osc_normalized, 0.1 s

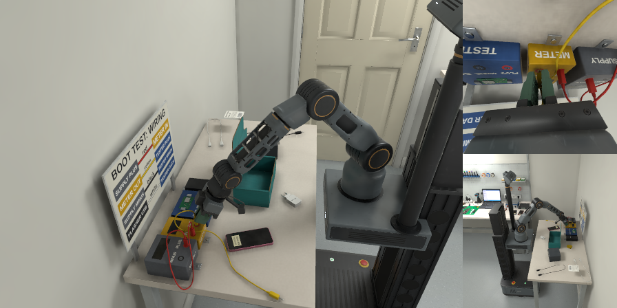R 585 263 893, 47 15 -87, -31 95 0, 11. Base. Camera 306 1020 1682, 18 -81 -56, -98 -19 -4

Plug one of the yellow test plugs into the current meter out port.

[-0.003, -0.002, -0.024, 0.000, 0.000, 0.000, 1.00, 0.000, 0.000, 0.000]
